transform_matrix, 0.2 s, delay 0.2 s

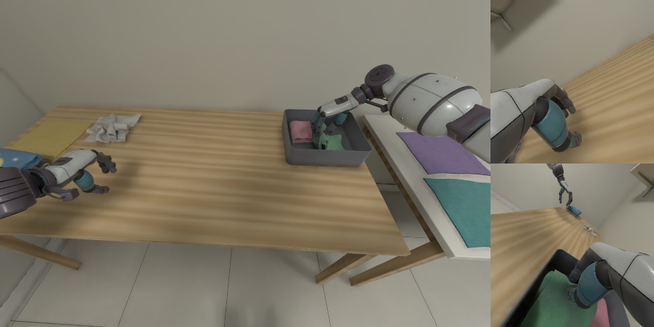R 816 -316 903, 1 13 -99, 4 99 13, 7, tips 20 40 153, 27 68 155, 6 69 155. L 561 437 927, 26 0 -97, -96 -9 -26, 44, tips 21 -26 153, 30 -90 155, 6 -91 154. Base. Head 0 49. Camera 212 0 1395, 66 0 -75, 0 -100 0
right matrix: -0.999 0.041 0.013 0.816 0.043 0.990 0.133 -0.316 -0.007 0.133 -0.991 0.903; gripper: 0.007; thumb: 0.020 0.040 0.153; index: 0.027 0.068 0.155; middle: 0.006 0.069 0.155
left matrix: 0.087 -0.961 0.261 0.561 -0.996 -0.088 0.005 0.437 0.019 -0.260 -0.965 0.927; gripper: 0.044; thumb: 0.021 -0.026 0.153; index: 0.030 -0.090 0.155; middle: 0.006 -0.091 0.154
base: 0.000 0.000 0.000
head: -0.001 0.851

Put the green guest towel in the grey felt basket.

right matrix: -0.999 0.040 0.021 0.817 0.043 0.983 0.177 -0.290 -0.013 0.178 -0.984 0.880; gripper: 0.000; thumb: 0.024 0.070 0.142; index: 0.029 0.047 0.146; middle: 0.006 0.058 0.150
left matrix: 0.087 -0.961 0.261 0.561 -0.996 -0.088 0.005 0.437 0.019 -0.261 -0.965 0.927; middle: 0.006 -0.090 0.154
